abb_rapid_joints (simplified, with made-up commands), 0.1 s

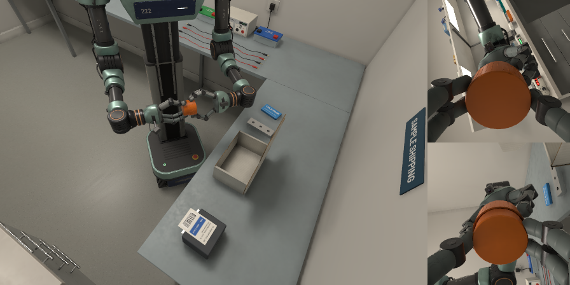R joints 1 3 90 93 -90 95, 420 -21 243, -1 100 0, -8 0 -100, 45, tips 0 -31 145, 12 30 146, -12 31 147. L joints 0 3 90 93 -90 -117, 419 22 242, 0 -100 0, 47 0 -88, 51, tips 0 35 145, 12 -33 146, -12 -33 146. Torso joints 881. Base. Camera 1029 -156 882, -53 25 -81, 33 94 7
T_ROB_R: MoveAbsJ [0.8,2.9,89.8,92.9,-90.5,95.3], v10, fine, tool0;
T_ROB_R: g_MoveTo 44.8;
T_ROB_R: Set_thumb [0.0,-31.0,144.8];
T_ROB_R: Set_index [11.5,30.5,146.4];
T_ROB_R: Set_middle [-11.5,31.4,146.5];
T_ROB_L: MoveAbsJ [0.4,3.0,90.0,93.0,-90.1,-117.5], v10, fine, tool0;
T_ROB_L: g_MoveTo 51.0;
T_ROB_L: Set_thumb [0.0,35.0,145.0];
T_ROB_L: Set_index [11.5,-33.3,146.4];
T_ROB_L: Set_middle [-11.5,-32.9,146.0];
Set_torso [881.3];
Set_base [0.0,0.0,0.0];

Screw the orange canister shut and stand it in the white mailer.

T_ROB_R: MoveAbsJ [0.8,3.2,89.7,93.2,-90.5,96.5], v20, fine, tool0;
T_ROB_R: g_MoveTo 32.4;
T_ROB_R: Set_thumb [0.0,-30.5,144.8];
T_ROB_R: Set_middle [-11.5,30.9,146.6];
T_ROB_L: MoveAbsJ [0.3,3.0,90.2,92.8,-90.1,-118.7], v10, fine, tool0;
T_ROB_L: g_MoveTo 36.2;
T_ROB_L: Set_thumb [0.0,2.7,134.3];
T_ROB_L: Set_index [11.5,-7.6,139.4];
T_ROB_L: Set_middle [-11.5,-7.4,138.3];
